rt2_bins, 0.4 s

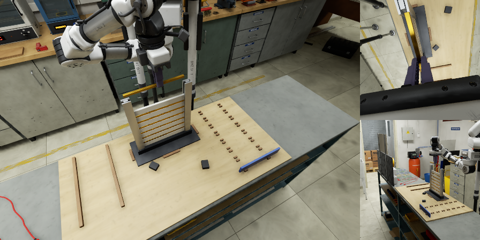R 568 51 355, -1 2 -100, 87 50 0, 7. Base. Camera 1018 149 695, -66 -5 -75, -6 100 -2

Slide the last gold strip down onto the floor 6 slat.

0 120 131 120 128 129 128 255 128 128 128
